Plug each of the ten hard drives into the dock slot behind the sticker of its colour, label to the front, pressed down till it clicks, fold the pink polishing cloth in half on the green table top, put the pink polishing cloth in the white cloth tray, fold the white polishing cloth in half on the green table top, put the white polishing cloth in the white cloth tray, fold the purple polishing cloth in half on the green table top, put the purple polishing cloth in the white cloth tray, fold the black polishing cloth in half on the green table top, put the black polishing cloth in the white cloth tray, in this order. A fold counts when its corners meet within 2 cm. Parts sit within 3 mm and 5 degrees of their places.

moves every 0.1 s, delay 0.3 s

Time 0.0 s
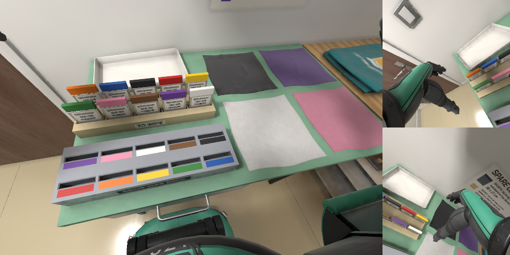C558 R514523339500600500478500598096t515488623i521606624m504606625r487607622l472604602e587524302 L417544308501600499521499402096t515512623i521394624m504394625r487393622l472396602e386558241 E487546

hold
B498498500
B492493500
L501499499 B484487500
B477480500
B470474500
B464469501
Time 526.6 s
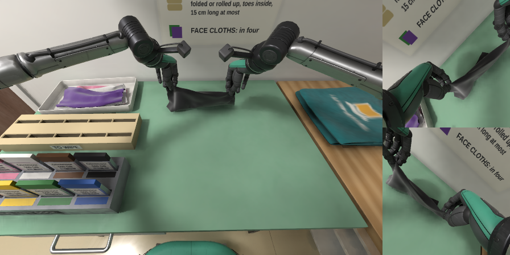C551 R537584355494600499486500599000t515544623i520557626m503556625r488550622l472552609e607544274 L487584362505600499472500404000t515457622i523444625m504446624r487449622l472447610e410536286 E500538

R502504489 L503490488
R502505488 L504491484
R502506487 L503495483
R503507487 L503498483
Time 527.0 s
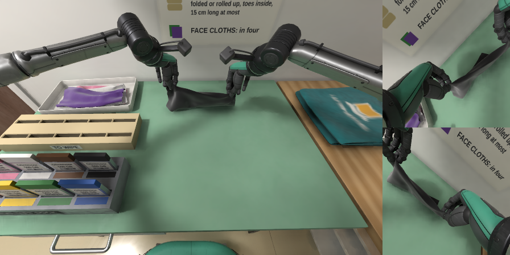C551 R538585352494600499486500599000t515544623i520557626m503556625r488550622l472552609e608544272 L488581359505600499472500404000t515457622i523444625m504446624r487449622l472447610e409535285 E500538

R503508488 L504500482
R503508489 L504502482
R503508490 L504503483
R503506492 L503503487
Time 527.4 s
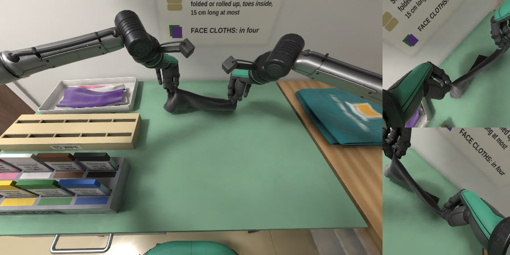C551 R539588347494600499487500599000t515544623i520557626m503556625r488550622l472552609e611545269 L489579352505600499472501404000t515457622i523444625m504446624r487449622l472447610e406535284 E500538

R502504495 L501502491
L500501496
hold
hold
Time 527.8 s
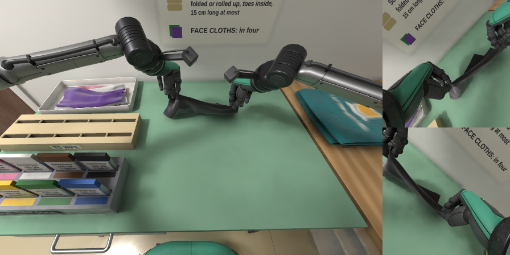C551 R540591344494600499486500599000t515544623i520557626m503556625r488550622l472552609e613546266 L490581346504600499473500404000t515457622i523444625m504446624r487449622l472447610e405536283 E500538

hold
R500495503 L500497502
R501490507 L500494506
R500484511 L499491510e503493502
R499482513 L498489513
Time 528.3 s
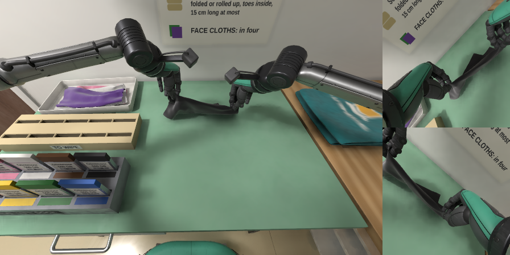C551 R540590345494600499487500599000t515544623i520557626m503556625r488550622l472552609e613546267 L490580347504600499472500404000t515457622i523444625m504446624r487449622l472447610e405536283 E500538

R499480514 L497489516
R499480515 L497491517
R498481515 L497493518
R498482516 L497494518
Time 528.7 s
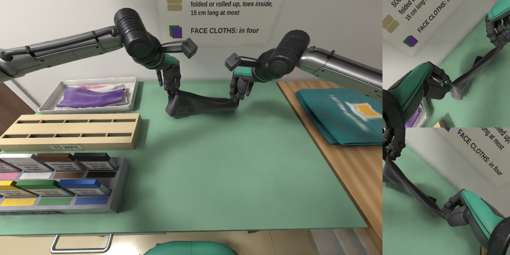C551 R540583349494600499486500599000t515544623i520557626m503556625r488550622l472552609e611544270 L489577352504600499472500404000t515457622i523444625m504446624r487449622l472447610e407534284 E500538

R497482517 L497495518
R497483518e489491512 L496496519
R496484519e488490512 L496496519
R496485519 L496497519
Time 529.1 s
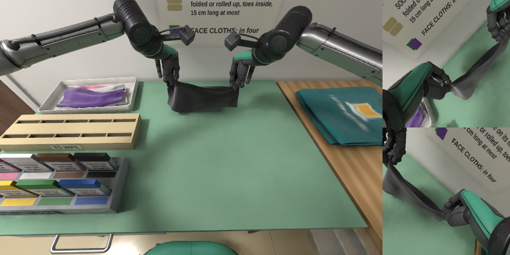C551 R539575357494600499486500599000t515544623i520557626m503556625r488550622l472552609e606542274 L488574360504600499472500404000t515457622i523444625m504446624r487449622l472447610e410533286 E500538

R497484520 L497497519
R497487520 L497499518
R497489521501500500500 L497499519e511497505
R496492522 L497500519
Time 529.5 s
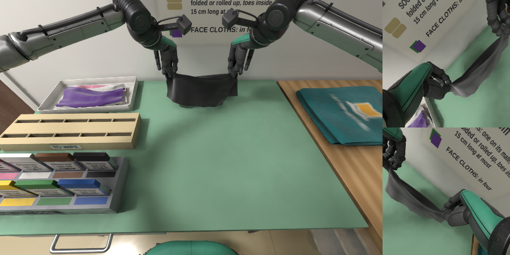C551 R538569364495600499486501599000t515544623i520557626m503556625r488550622l472552609e601538279 L487573367504600499472500404000t515457622i523444625m504446624r487449622l472447610e414533288 E500538

R497494523 L497500519
R497496524 L497501519
R497496524 L497500519
R497497523 L497500518
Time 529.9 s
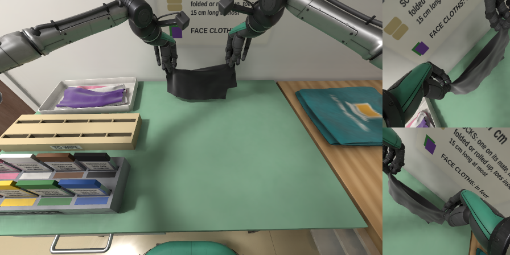C551 R536566375494600499486500599000t515544623i520557626m503556625r488550622l472552609e594537284 L486574376505600498472500404000t515457622i523444625m504446624r487449622l472447610e418533290 E500538

R498497520 L497499515
R498498515 L498499510
R499498508 L499499505
hold
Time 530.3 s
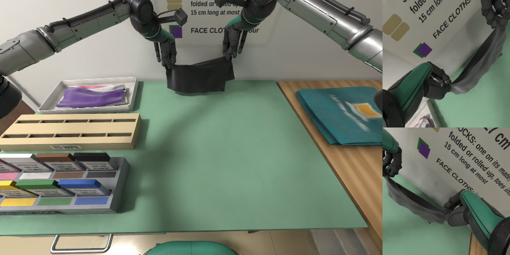C551 R535565383494600499486500599000t515544623i520557626m503556625r488550622l472552609e585535288 L485574383505600498472500404000t515457622i523444625m504446624r487449622l472447610e424533292 E500538

L500499500
hold
hold
hold
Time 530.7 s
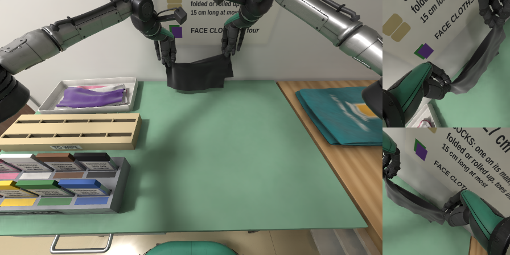C551 R535565385495600499486500599000t515544623i520557626m503556625r488550622l472552609e583535289 L485574384505600499472500404000t515457622i523444625m504446624r487449622l472447610e425533293 E500538

hold
hold
hold
hold
